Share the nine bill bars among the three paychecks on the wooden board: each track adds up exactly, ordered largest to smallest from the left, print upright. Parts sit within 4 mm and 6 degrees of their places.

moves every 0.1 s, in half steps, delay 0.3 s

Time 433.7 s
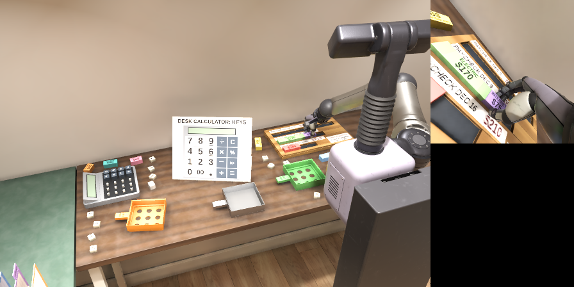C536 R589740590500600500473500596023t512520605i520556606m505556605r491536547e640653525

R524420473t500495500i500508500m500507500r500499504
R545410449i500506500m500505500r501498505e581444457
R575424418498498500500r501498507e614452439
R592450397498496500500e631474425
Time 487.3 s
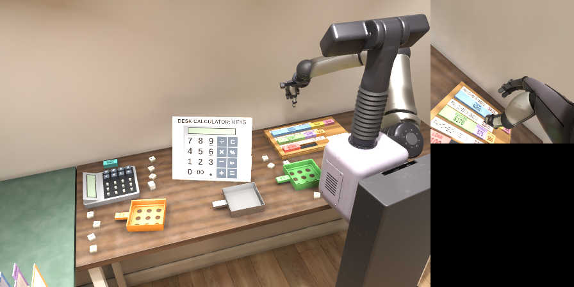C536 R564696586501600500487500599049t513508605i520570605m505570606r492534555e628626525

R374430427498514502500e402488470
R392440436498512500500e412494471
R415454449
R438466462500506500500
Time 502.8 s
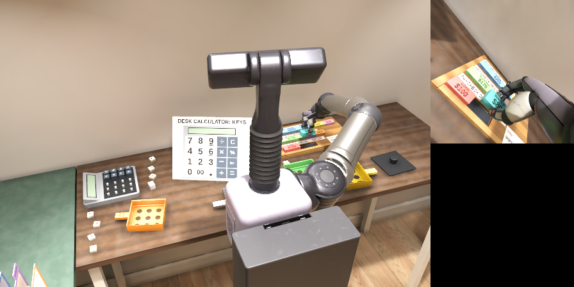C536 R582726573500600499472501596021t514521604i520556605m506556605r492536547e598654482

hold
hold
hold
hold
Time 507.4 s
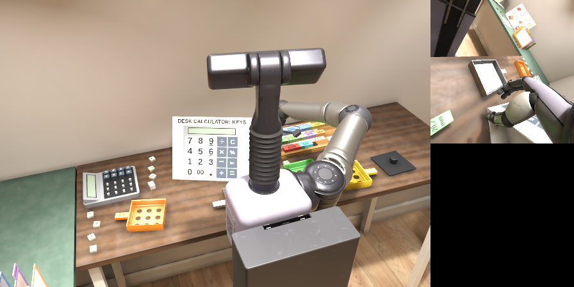C536 R530724523501600500422501437037t513514604i520564605m506564605r492534555e593657486

R407500450500406502500
R416498457500416500500
R428498462500428500500
R444498471500444500500
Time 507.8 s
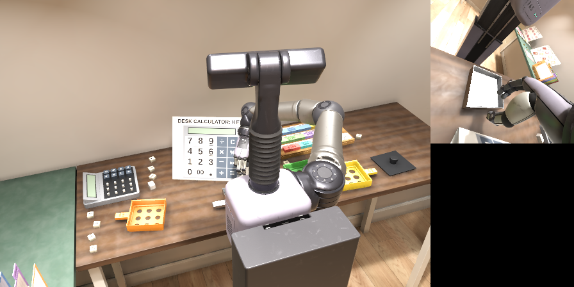C536 R513724514500600500472500404037t513514604i520564605m506564605r492534555e571658495

R457498477500458500500
R475498485
hold
hold
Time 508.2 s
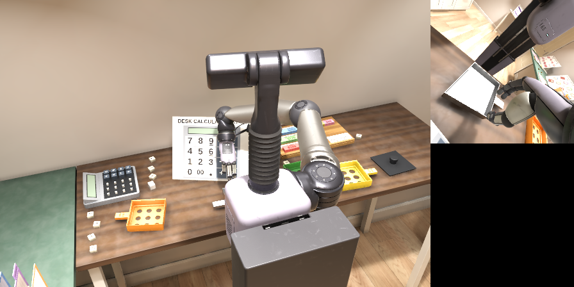C536 R503724509500600500505500400037t513514604i520564605m506564605r492534555e560658496

hold
hold
R498500498 B503501504
B513505515
B526511530
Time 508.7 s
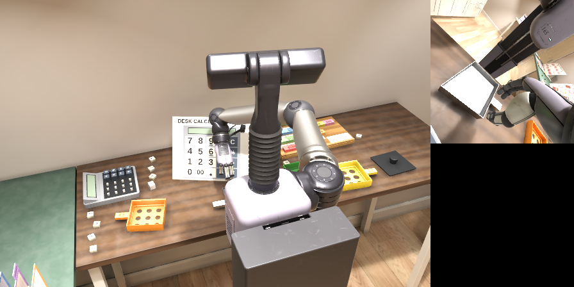C536 R501724508500600500512500401037t513514604i520564605m506564605r492534555e556658496

B539518544
B548522555
B553525562
B554526564
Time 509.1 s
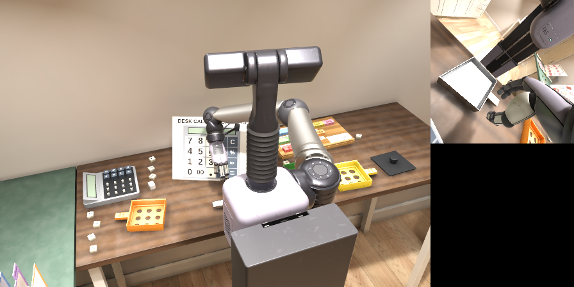C536 R494723510499600500516501401037t513514604i520564605m506564605r492534555e548658502

B552524560
B545521553
B536516542
B523511528
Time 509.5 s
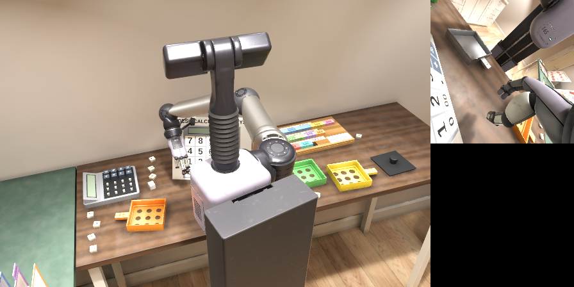C536 R457724522500600500533500406037t513514604i520564605m506564605r492534555e512658522

B510504512
hold
hold
hold
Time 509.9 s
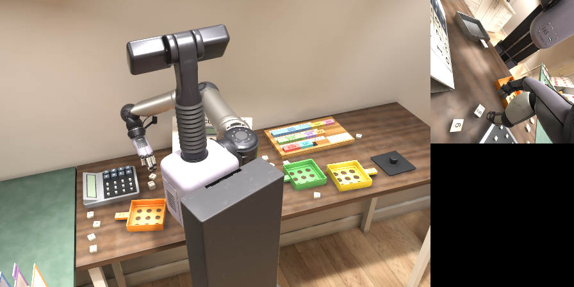C536 R429724525500600500545500411037t513514604i520564605m506564605r492534555e485658532

hold
hold
hold
hold
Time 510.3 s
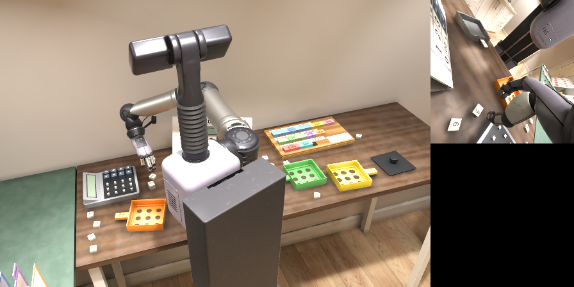C536 R430723525500600500545500411037t513514604i520564605m506564605r492534555e485658532

R500522496500498500500
R498546496500496500500
R498570494500494500500
R500580494500492500500
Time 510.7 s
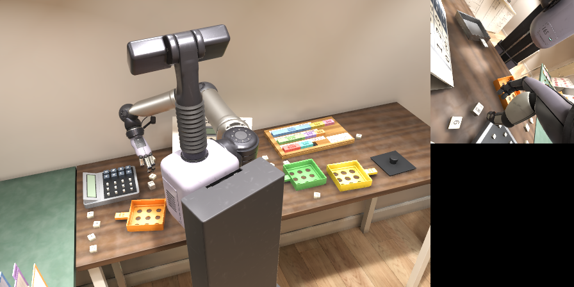C536 R429724525500600500546500411037t513514604i520564605m506564605r492534555e484658532

R500578494502492500500
R500570496502494500500
R500550496
R500534496t500504500i500496500m500496500
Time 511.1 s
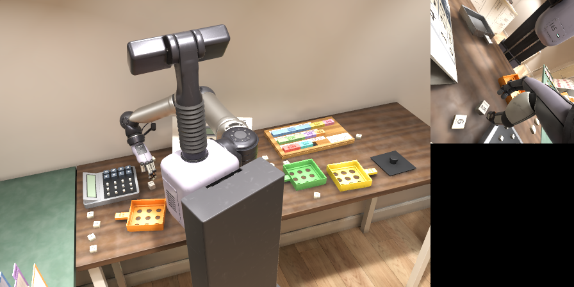C536 R429734524500600499548499413037t513514604i520564605m506564605r492534555e481664532

R502522496t500505500i500495500
R500514498t500505500i500495500m500496500
R500508498t500504500i500495500m500496500
Rt500504500i500495500m500496500
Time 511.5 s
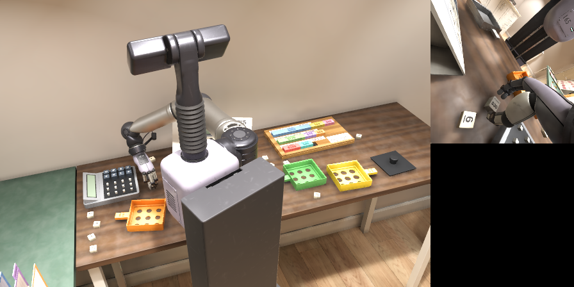C536 R429743524500600500550500413034t513516604i520563605m506562605r492534555e479668531

Rt500504500i500495500m500496500
Rt500501500i500497500m500496500
Rt500501500i500499500m499500500
Rt500506498i500498499m500499499
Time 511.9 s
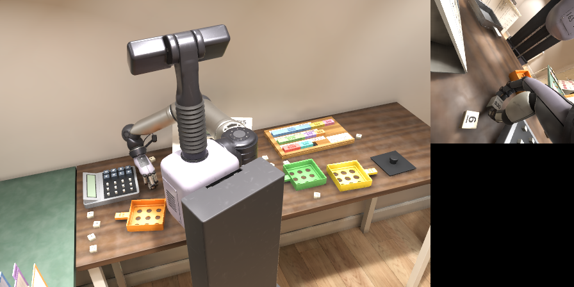C536 R429744524500600500550500414025t513520604i520557605m506558605r492534555e479668531

Rt501511497i499496498m500497498r500500498
Rt501512497i499495498m500495498
R500500498i499494499r500500497
hold
Rr500500498
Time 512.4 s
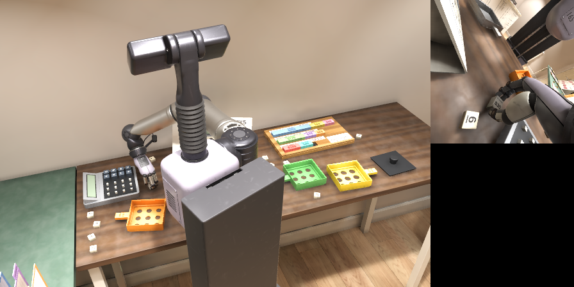C536 R429744524500600500550500414022t513522604i520556605m505557605r492534555e479668531

Rr500500498
hold
Rr500500498
hold
Rr500500498
R500484498
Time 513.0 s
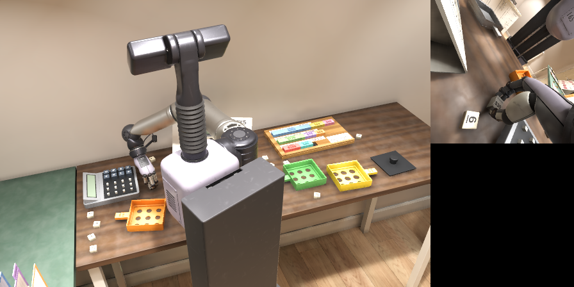C536 R429744524500600500550500414021t513522604i520556605m505557605r492534549e479668531

R502456498
R506416498500502500500r500501499e525454511
R512376499500506500500e543438517
R526350498500514500500
R544338499500526500500
